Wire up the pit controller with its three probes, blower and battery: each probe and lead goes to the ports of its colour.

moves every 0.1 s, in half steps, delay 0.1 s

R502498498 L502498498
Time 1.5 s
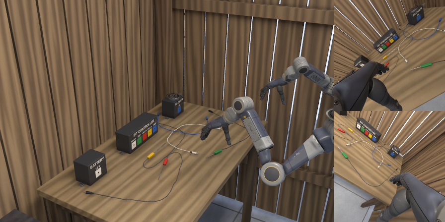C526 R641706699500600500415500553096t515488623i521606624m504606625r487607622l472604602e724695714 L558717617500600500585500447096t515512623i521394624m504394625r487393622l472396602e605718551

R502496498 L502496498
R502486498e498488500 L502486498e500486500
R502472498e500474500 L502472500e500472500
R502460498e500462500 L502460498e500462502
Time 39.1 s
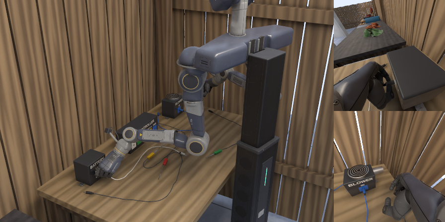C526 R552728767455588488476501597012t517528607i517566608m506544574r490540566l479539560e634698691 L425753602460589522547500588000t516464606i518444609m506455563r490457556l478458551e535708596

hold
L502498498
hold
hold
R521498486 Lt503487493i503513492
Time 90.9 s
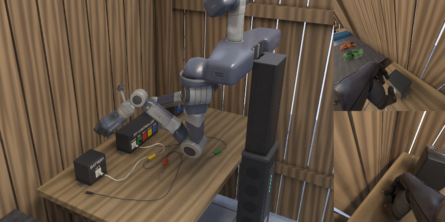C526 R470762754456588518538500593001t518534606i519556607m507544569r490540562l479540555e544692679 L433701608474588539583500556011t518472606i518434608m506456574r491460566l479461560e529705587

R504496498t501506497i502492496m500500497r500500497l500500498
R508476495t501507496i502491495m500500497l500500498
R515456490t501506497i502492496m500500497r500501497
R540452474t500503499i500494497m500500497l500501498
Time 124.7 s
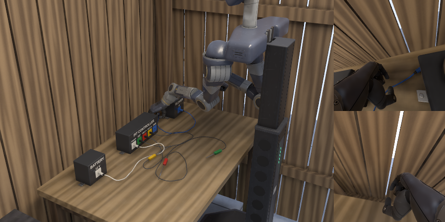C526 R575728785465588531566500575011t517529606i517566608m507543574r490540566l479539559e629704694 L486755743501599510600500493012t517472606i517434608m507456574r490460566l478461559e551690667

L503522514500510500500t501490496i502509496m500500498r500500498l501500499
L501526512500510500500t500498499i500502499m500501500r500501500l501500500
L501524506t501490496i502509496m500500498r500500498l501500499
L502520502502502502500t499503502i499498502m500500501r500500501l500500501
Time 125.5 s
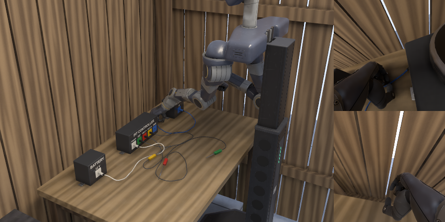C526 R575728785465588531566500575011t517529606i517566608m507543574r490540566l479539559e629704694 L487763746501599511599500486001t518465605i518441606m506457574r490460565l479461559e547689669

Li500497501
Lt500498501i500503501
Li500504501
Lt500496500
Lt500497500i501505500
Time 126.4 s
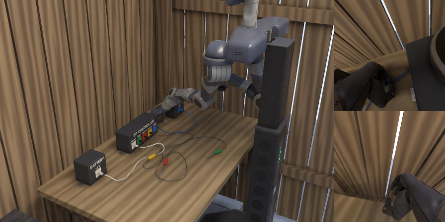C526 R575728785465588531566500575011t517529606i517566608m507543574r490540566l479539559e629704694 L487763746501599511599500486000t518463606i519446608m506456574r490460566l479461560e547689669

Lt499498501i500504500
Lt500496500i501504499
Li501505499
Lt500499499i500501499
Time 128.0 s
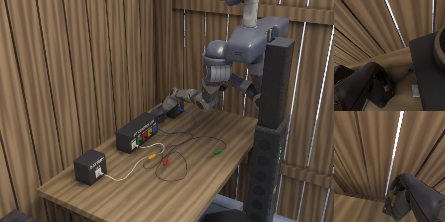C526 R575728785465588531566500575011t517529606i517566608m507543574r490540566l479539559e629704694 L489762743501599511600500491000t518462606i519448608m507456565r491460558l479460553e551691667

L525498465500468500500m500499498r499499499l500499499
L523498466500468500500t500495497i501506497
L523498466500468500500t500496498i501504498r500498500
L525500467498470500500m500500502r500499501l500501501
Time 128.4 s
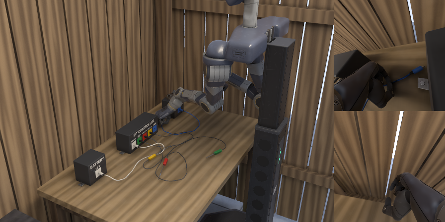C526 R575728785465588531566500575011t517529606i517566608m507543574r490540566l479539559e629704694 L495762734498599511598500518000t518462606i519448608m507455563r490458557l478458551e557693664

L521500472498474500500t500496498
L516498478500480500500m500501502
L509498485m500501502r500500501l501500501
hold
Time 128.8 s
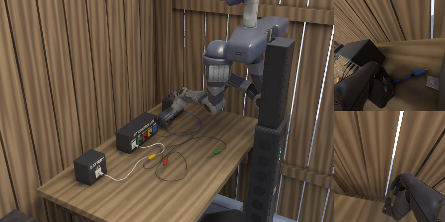C526 R575728785465588531566500575011t517529606i517566608m507543574r490540566l479539559e629704694 L499762729496599510594501535000t518462607i520448608m507456565r490458558l478459552e559693663

L500500498500500498500
hold
hold
hold
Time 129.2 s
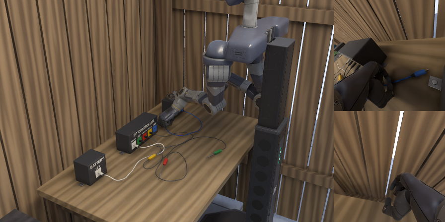C526 R575728785465588531566500575011t517529606i517566608m507543574r490540566l479539559e629704694 L499762729497599510594500535000t518462607i520448608m507456566r490458558l479459553e559693663

hold
Lt500499499i500500499m500500502r500501502l500500502
Lt500506501i499492500m500500505r500500503l500500503
Lt500509501i498487500m499500506r500502505l500500504
Lt500509501i498488500m499500506r500500504l501502505
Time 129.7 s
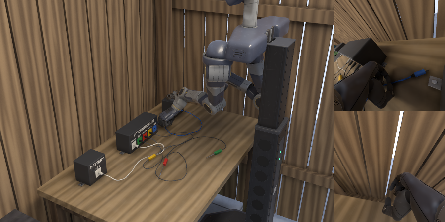C526 R575728785465588531566500575011t517529606i517566608m507543574r490540566l479539559e629704694 L499762729497599510594500535000t518463606i519447608m507456568r490458560l478459555e559693663

Lr500500502
Lt500502499m500500502r500500502l500501502
hold
hold
Lr500501501
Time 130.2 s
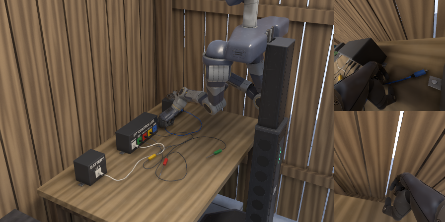C526 R575728785465588531566500575011t517529606i517566608m507543574r490540566l479539559e629704694 L499762729497599510594500535011t518471606i517435608m506457574r490459565l478461560e559693663

L502496498
L502476498
L500454502504502502500
L497446514513506505500
L495450527521510506500
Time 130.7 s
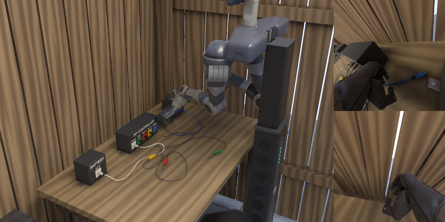C526 R575728785465588531566500575011t517529606i517566608m507543574r490540566l479539559e629704694 L499757730496599511594500535011t518471606i517435608m506457574r490460566l478461560e560694662

L493466535527514507500
L494488537531516509500
L494508537529516507500
L493522533527512507500
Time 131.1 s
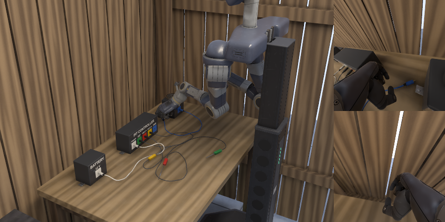C526 R575728785465588531566500575011t517529606i517566608m507543574r490540566l479539559e629704694 L497749738493595530597499525011t518471606i517435608m506457574r490460566l478461560e562697658

L494524523521510506500
L498518516515508505500
L499508506
L500502500504500500500
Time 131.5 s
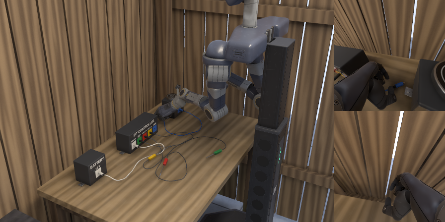C526 R575728785465588531566500575011t517529606i517566608m507543574r490540566l479539559e629704694 L496754745492589545599500517011t518471606i517435608m506457574r490460566l478461560e560699655

hold
L500500496500500500500
L500500498
L499508510
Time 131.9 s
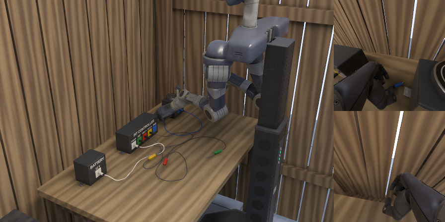C526 R575728785465588531566500575011t517529606i517566608m507543574r490540566l479539559e629704694 L496755745492588546599500517011t518471606i517435608m506457574r490460566l478461560e560699655

L498518522
L496526522
L498528516
L499524510
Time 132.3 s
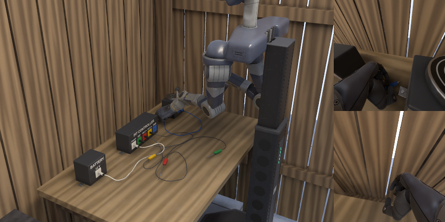C526 R575728785465588531566500575011t517529606i517566608m507543574r490540566l479539559e629704694 L495759750492588546599500517011t518471606i517435608m506457574r490460566l478461560e557696660

L500518504
hold
hold
Lt499500500
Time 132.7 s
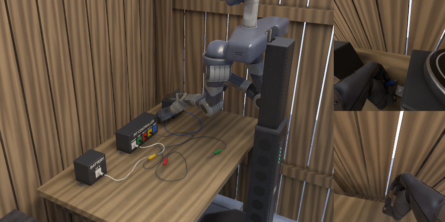C526 R575728785465588531566500575011t517529606i517566608m507543574r490540566l479539559e629704694 L495762751492588546599500517011t518471606i518435608m506457574r490460566l478461560e555694662

hold
Lt499496500i500504500
Lt500495500i501505500
hold
Li501505500
Li500505500
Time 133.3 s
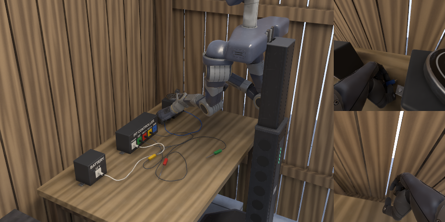C526 R575728785465588531566500575011t517529606i517566608m507543574r490540566l479539559e629704694 L495762751492588546599500517004t518467606i518439608m506457574r490460566l478461560e555694662

Lt499498500i500505500
Lt499499500i500502500
Lt500499499i500502499m500500499
Lt501497498i501504498m500500497r500500497l501500498
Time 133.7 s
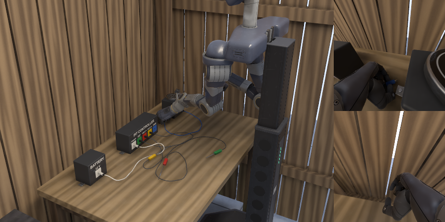C526 R575728785465588531566500575011t517529606i517566608m507543574r490540566l479539559e629704694 L495762751492588546599500517002t518466606i518443608m506457574r490460566l478461560e555694662

Lt501495497i501506497
L500500498i501505497m500500497r500500497l501500497
Lt500496498i501505498m500500497r500500497
Lt500497499i501504499m500500497r500500497l501500498
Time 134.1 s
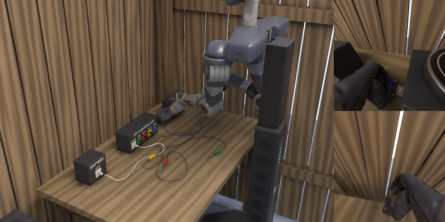C526 R575728785465588531566500575011t517529606i517566608m507543574r490540566l479539559e629704694 L495763751492588546599500517000t518465605i519444607m506456571r490460563l479461557e555694662

Lt499498500i500502500m500500497r500500497l500500498
Lt500497499i500503499m500500497l500500498
L502496498t500495498i500505498m500500497r500499498l500499498
L506478495t500493497i501507497m500500497r500499498l500499498
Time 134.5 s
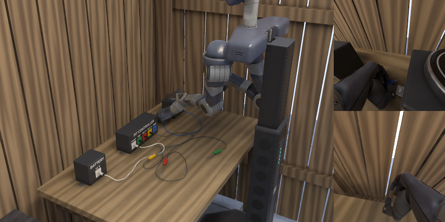C526 R575728785465588531566500575011t517529606i517566608m507543574r490540566l479539559e629704694 L495762751492588546599500517001t518466606i519444608m506456567r490460560l479461554e555694662

L513454491500498500500t500494498i501506497l500499498e531508487
L536446476500492500500t501497499i501504498m500499498r499499498
L562448462500486500500t501496498l500499499
L578452452500482500500t501495497i501505497r500499499l500499499
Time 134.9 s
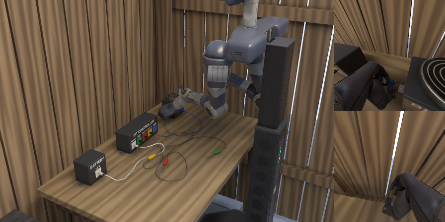C526 R575728785465588531566500575011t517529606i517566608m507543574r490540566l479539559e629704694 L500753747490588546598500521001t518466606i519444608m506456564r490459557l479459552e561697659

L581456450500480500500t501494497i501506497r500499499
L572460440500478500500t501493497i501507496
L556464432500474500500t501492496r500499499
L514478420500470500500t501491496i502508495r500499499
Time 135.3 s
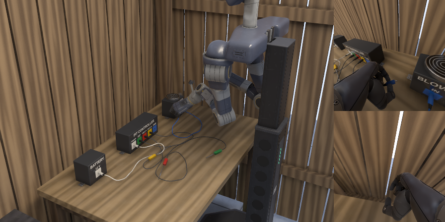C526 R575728785465588531566500575011t517529606i517566608m507543574r490540566l479539559e629704694 L518743733482588544592500538001t518465606i519444608m506455563r490458556l478458551e570702645

L471492410500468500500
L450500406500468500500t501490496i502509495e492514461
L448500407500468500500
L449500409498466500500t501492496i501508496m500499499
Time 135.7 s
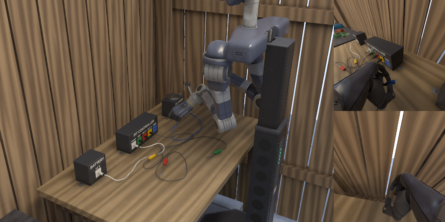C526 R575728785465588531566500575011t517529606i517566608m507543574r490540566l479539559e629704694 L510742716473588539582500557000t518465606i520444608m506455563r490457556l478458551e568705638

L449502413498466500500t501495497i500506497
L457512430500466500500t500496498i499505498
L465526451500464500500m500500501
L474538480500466500500t501495498
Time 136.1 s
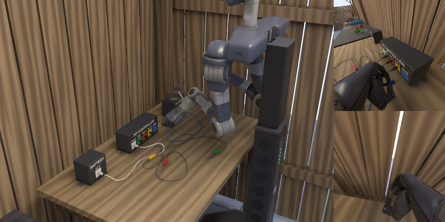C526 R575728785465588531566500575011t517529606i517566608m507543574r490540566l479539559e629704694 L499744699464588531565500576001t518466606i519444608m506454562r490457556l478458551e565706632

L480544504500470500500m500501501r500500501
L478538516500480500500
L476528517t500495498i501506497
L485514508500498500500t500493497r499500500
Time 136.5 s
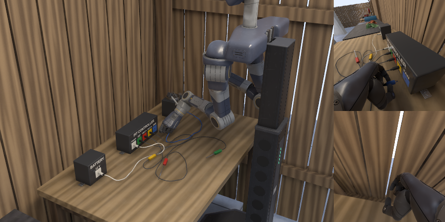C526 R575728785465588531566500575011t517529606i517566608m507543574r490540566l479539559e629704694 L493754701459588523549500587001t518466606i519444608m506455564r490457557l478458551e566703645

Lt500494498m500500499
Lt501495498i501505498
hold
L500498500500500502500m500500501
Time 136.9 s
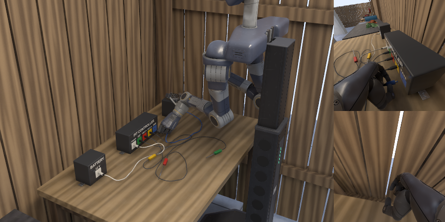C526 R575728785465588531566500575011t517529606i517566608m507543574r490540566l479539559e629704694 L492754701459588523549500587001t517466607i519444608m506455563r489458557l478458551e566702646

L494496505503496506500
L491494507505492508500
L487496507505494506500
L487498507502496502500
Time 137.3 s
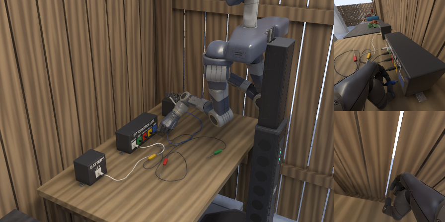C526 R575728785465588531566500575011t517529606i517566608m507543574r490540566l479539559e629704694 L490753703455586523546500589001t518466607i519444609m506455564r489458557l478458551e565701648

L488498505
L490498505
L494498503
Lt501494497i501506496
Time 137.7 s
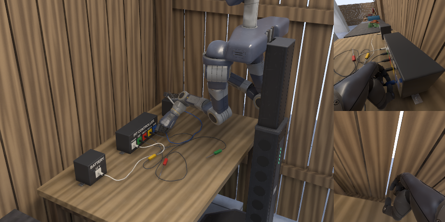C526 R575728785465588531566500575011t517529606i517566608m507543574r490540566l479539559e629704694 L488753704455586523545500590001t517466606i519444609m506455564r489458557l478458551e564700651

Lt501493497i501507496m500500499
Lt502492496i502508495r500499499
Lt502489495i502511494
L496498500t503482490i504517489m500500501r500500501l500500501
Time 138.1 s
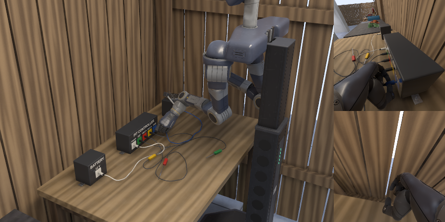C526 R575728785465588531566500575011t517529606i517566608m507543574r490540566l479539559e629704694 L488753704455586523545500589000t517465606i519444608m506455563r490457556l478458551e564700651

L494498503500498498500t504475484i505523483r500500501
L492498505i506523482l501500500
L490498505500498498500t505475483m500500499r500500499l501500499
L488496505498496496500
